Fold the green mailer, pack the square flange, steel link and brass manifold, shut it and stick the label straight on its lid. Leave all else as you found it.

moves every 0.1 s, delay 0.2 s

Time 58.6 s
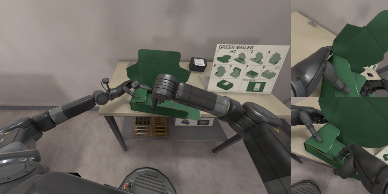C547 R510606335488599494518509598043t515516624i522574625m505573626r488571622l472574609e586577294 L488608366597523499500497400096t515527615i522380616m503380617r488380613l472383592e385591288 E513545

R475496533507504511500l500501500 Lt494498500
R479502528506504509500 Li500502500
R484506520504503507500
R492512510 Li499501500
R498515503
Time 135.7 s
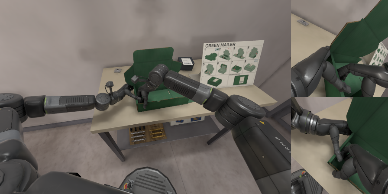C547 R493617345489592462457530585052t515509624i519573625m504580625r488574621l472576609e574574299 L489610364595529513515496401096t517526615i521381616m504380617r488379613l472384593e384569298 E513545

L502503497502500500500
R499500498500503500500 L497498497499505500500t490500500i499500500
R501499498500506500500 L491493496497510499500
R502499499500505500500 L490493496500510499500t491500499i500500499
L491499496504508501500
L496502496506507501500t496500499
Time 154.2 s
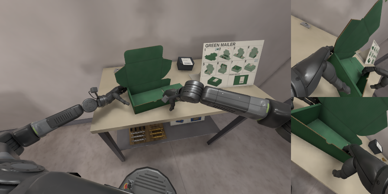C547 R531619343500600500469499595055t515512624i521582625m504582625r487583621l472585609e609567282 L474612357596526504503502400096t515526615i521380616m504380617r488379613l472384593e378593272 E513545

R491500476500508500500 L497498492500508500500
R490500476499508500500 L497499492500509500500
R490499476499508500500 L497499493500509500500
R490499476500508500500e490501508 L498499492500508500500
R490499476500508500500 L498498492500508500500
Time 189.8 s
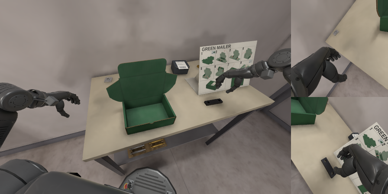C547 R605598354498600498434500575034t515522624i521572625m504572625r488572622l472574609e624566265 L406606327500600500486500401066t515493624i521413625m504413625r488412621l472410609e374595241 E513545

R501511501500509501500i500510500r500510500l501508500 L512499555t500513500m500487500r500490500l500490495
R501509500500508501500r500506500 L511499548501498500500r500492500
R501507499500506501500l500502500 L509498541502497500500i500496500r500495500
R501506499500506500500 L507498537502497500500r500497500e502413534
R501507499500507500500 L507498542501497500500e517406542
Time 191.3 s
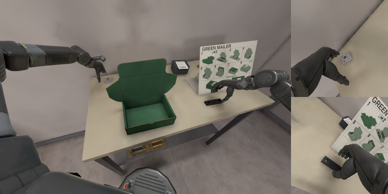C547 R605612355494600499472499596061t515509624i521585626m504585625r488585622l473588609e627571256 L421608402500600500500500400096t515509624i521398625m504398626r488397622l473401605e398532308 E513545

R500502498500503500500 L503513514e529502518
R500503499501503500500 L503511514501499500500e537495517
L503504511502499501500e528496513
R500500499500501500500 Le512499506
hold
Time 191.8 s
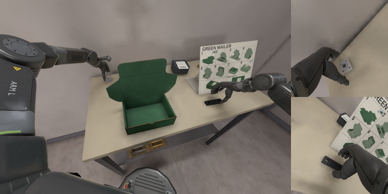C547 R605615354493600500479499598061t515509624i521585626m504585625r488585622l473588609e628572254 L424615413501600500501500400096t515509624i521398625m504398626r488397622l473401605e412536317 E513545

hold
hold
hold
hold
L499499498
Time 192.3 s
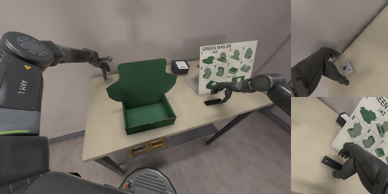C547 R605615354493600500480499598061t515509624i521585626m504585625r488585622l473588609e627572254 L424615414500600501502501400096t515509624i521398625m504398626r488397622l473401605e415535318 E513545

R500499499
L499499498
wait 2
R499499500 L498499497500499500500 B500500499
R495499502500499500500 L493499494 B501501495
R491499504500498500500 L486498490500498500500 B503502490
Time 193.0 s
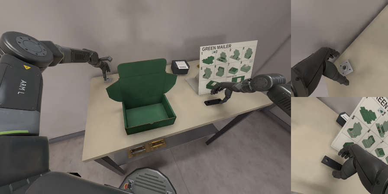C547 R605615354493600500480499598061t515509624i521585626m504585625r488585622l473588609e627572254 L424616414500600501502501400096t515509624i521398625m504398626r488397622l473401605e414535318 E513545

R487499506500497500500 L481499487500497500500 B504502485
R485499507500496500500 L479500485500496500500 B505502483
R486499507500496500500 L480499484500496500500 B505502483
R488499506500497500500 L482498485500497500500 B504502485
R490499504500498500500e497496506 L486498488500498500500 B503502488
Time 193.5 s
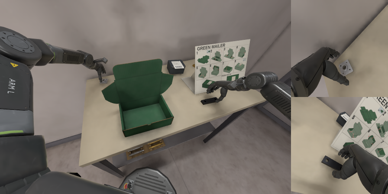C547 R600615357493600499475499597061t515509624i521585626m504585625r488585622l473588609e625573258 L415616408500600501507501400096t515509624i521398625m504398626r488397622l473401605e410531314 E513545

R493498501e498497504 L491498491 B502501492
L496498495
hold
hold
hold
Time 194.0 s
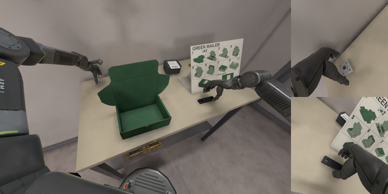C547 R596615359493600499472499596061t515509624i521585625m504585625r488585622l473588609e624573261 L410616404500600501510501400096t515509624i521398625m504398626r488397622l473401605e407528312 E513545

R499510499t500503500i500499500m500499500r500499500l500498500 L500511499t500498500m500501500r500501500l499503501
R499520499t500508500i500493500m500493500r500493500l500493500 L500522499t500492500i500505500m500507500r500507500l500507503
R499522498500499500500t500513500i500488500m500488500r500488500l500488500 L500522499t500488500i500510500m500511500r500512500l500511503
R500515499t500511500i500488500m500488500r500488500l500489500 L500514499t500488500m500511500r500512500l500513501
R500511499t500510500i500488500m500488500r500488500l500489500 L500510498t500488500i500505498m500512500r500512500l499512500
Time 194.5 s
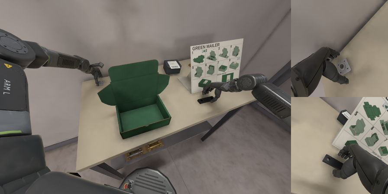C547 R596621359493600499472499596051t515514624i521580626m504581625r488581622l473582609e624574261 L410622404500600501510501400086t515503624i521402627m504402626r488402622l473409608e407531313 E513545

R500509498t500509500i500489500m500489500r500489500l500489500 L500510498t500487500i500507499m500512500r500512500l499511500
R500505499t500508500i500494500m500495500r500494500l500496500 Lt500488500i500511500m500512500r500512500l500505500
R501503499t500501499i500498499m500501500r500498499l500496500 Lt501489500i500512500m500512500r500512500l500503500
Rt501508497i500496498m500500499r500498499 Lt501489500i500512500m500499500r500505500
Rt501515495i500492497m500498498 L500504500t501498500i501500500m500501499r500501500l500498500
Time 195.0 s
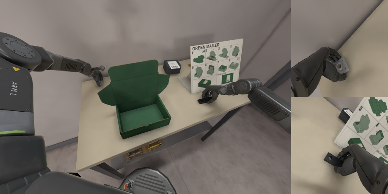C547 R596625360493600499471499596027t515525625i521567626m504567626r487566622l473567609e623577261 L410626404500600501510501400055t514489625i521417625m504420626r488422622l472425609e408534315 E513545

Rt501516496 L500504499t501490499i501500500m500502499r500501499
Rt501516496i499491498m500496499l500499500 Lt502483498i500504499m500505499r500502499
Lt502481498i499507499m500505499
Lt502480497i499508499m500507499
Li500508499l500502500
Lm500507499
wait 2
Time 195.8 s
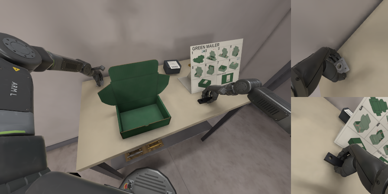C547 R596626360493600499471499596025t515526624i521566625m504566624r487566622l473564609e623577262 L410626405500600501509501400052t514488624i521421625m504422625r487423621l472425609e408534315 E513545

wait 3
R501500499
R501497499 L499500500
R500493499 L499496500
R500490499 L500492500
R500484499 L500486499
R500473498 L500474497
R499464499 L500466497
R500473499 L500474498t500481497i499509499m501508498
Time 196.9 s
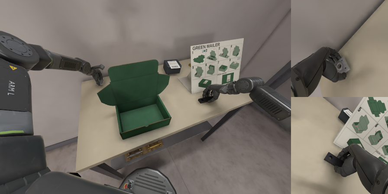C547 R596623359493600499472499596025t515526624i521566625m503567625r487566622l473564609e623576260 L410623404500600501510501400051t515487624i521421625m504422626r487424621l472426609e407532313 E513545

R500488499 L500489499
R500498499
hold
hold
Rt500515496m501497499r500497499
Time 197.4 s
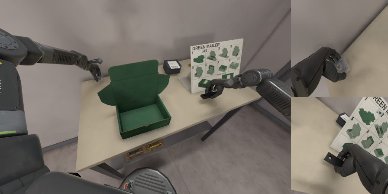C547 R596614359493600499472499596025t515526624i521566625m503567625r487566622l473564609e624573261 L410614404500600501510501400051t515487624i520421625m504422626r487424621l472426609e406528311 E513545

hold
R500497499 L500497498
Lt499481497i500509499r501501500
hold
hold
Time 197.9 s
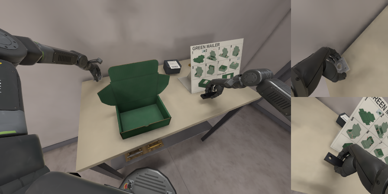C547 R596613359493600499472499596025t515526624i521566625m504567625r487566622l473564609e624573261 L410614404500600501510501400051t515487624i520421625m504422626r487424621l472426609e406527311 E513545

R499489499 L501496479500507500500
R499481498 L503493459500514500500e476480474
R499475497 L504491449500518500500
R499477497 L504491448500518500500
R496479498501500500500e501490502 L504492449500518500500
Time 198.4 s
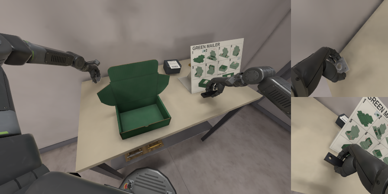C547 R595610359493600499472499596025t515526624i521566625m504567625r487566622l473564609e624571261 L410613396500600501500501400051t514487624i521421625m504421626r488424621l472426609e401523305 E513545

R492481498 L505492450500519500500
R487484496501500500500 L505492449499519500500e460512454
R483487494 L505492449499518500500e463517453
R482491493501500500500 L506492449499518500500t501481498e468520454
R482494493502500501500 L507493450499519500500e474519456
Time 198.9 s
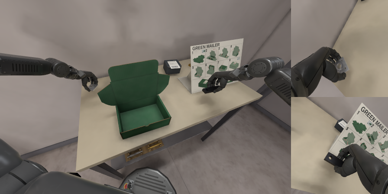C547 R592601358493600500472498596025t515526624i521566625m504567625r487566622l473564609e625567262 L413609371500600502468502405051t514487624i521421625m504421626r488424621l472426609e382521284 E513545

R481496493 L509493451499519500500e482512461
R481497493 L511493451499519500500e489503464
R480498493501499501500 L512493451499519500500e494498468
R480498493502499501500 L513492452499519500500e496496469
R480498493 L514492453499519500500e498495471
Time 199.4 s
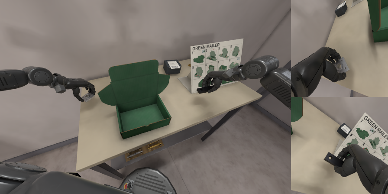C547 R582598355492600502472496596025t515526624i521566625m504567625r487566622l473564609e625567262 L417606346500600502440502420051t514487624i521421625m504421626r488424621l472426609e371527263 E513545

R480499493502500500500 L515493454499519500500e499496473
R480499493 L515494454499519500500e500496474
R481498493501500501500 L516493455499519500500
R481498493501499501500t499515496r501497499 L520493457498518499500t502481497r499501500
R481499493 L524493462497518499500
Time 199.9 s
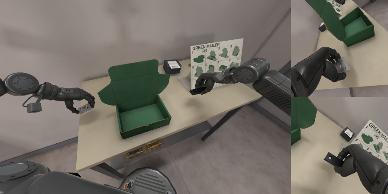C547 R572598352492600505471493595025t515526624i521566625m504567625r487566622l473564609e625568262 L425603323501600501417501445051t514487624i521421625m504421626r488424621l472426609e370525248 E513545

R480499494502499500500 L530495470495517498500
R481499494 L536495480494515497500
R481498495502500501500 L542497492494510498500
R481498495 L545498502495506499500
R485498495 L539499507e496536544
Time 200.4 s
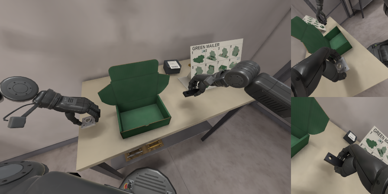C547 R561598349491599507470490595025t515526624i521566625m504567625r488566622l473564609e623569264 L438600305503600495404502473051t515487624i521421625m504422626r487425621l472426609e369528246 E513545

R489499496 L529498507499500500500
R491498496501500500500 L523498506500499501500
R491498496 L522499506
R489498496501499500500 L526499509502497501500e518593539
R486498495501499501500 L533499512503496501500
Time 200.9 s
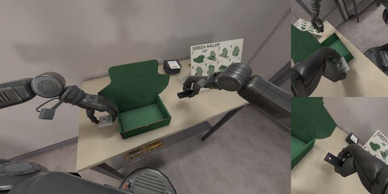C547 R554598347490599509470489595025t515526624i521566625m504567625r488566622l473564609e622570266 L456600307503599490403500478051t515487624i521421625m504422626r487425621l472426609e367548266 E513545

R485498495 L539501512504496502500
R484498494501500501500 L543505512505497502500
R481498493502500500500 L542512512505497501500
R480498492502500500500 L534523510505497500500
R479498492 L524533507504497499500
